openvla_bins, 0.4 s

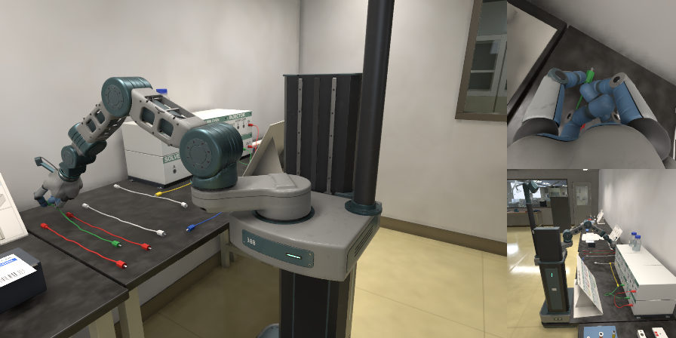R -677 114 1078, -61 60 52, 68 5 73, 0, tips 0 -26 160, 5 0 151, 0 -12 139, 23 0 98. Base. Camera 1250, -2 -96 -29

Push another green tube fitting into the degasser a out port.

149 65 94 127 121 125 0 128 128 128 128 128 128 128 128 128 128 128 128 128 128 128
